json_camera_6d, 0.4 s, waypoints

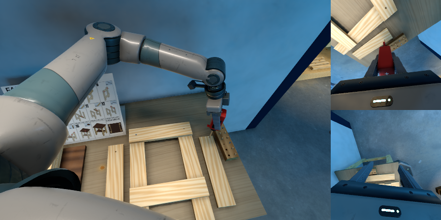R 512 107 457, 1 60 80, -12 79 -60, 94. L 224 51 682, 29 66 70, 33 -75 57, 42. Base. Head 19 53. Camera 801, 0 -60 -80
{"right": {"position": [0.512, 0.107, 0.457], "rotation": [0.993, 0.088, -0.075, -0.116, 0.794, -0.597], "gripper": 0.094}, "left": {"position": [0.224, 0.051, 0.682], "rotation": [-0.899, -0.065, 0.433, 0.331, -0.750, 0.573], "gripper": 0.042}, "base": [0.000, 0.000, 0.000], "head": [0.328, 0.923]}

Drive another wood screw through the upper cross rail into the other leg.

{"right": {"position": [0.511, 0.107, 0.457], "rotation": [0.993, 0.087, -0.076, -0.115, 0.794, -0.597], "gripper": 0.094}, "left": {"position": [0.327, 0.060, 0.679], "rotation": [-0.897, -0.067, 0.437, 0.331, -0.757, 0.563], "gripper": 0.032}, "base": [0.000, 0.000, 0.000], "head": [0.328, 0.923]}
